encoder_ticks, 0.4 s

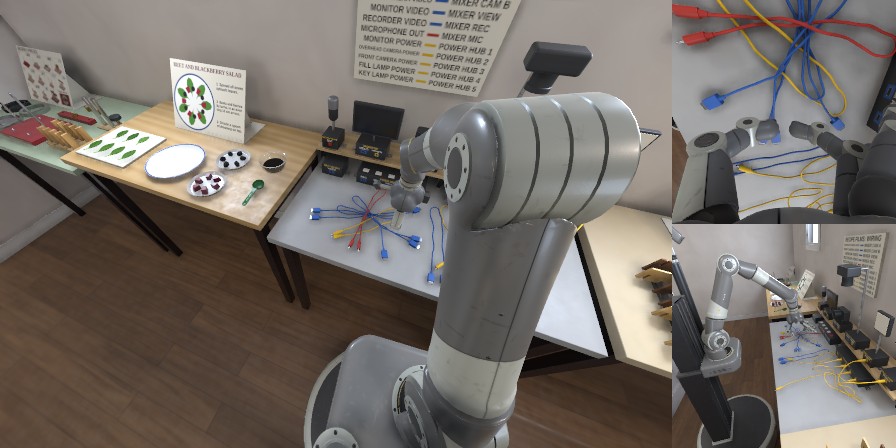R joints -31 20 -20 111 -8 51 4, 566 110 80, 12 -2 -99, 98 -15 12, 12, tips 0 -18 158, 30 125 157, 0 17 160, -30 122 159. Torso joints 659. Base. Head 16 52. Camera 12 177 701, 59 17 -79, 28 -96 0
1698,2273,1823,3315,1957,2628,2093,12,0,-18,158,30,125,157,0,17,160,-30,122,159,659,0,0,2048,2231,2639

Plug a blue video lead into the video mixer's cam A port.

1868,2339,1938,3200,1967,2691,1596,12,0,-18,158,30,124,157,0,17,160,-30,126,155,659,0,0,2048,2232,2639
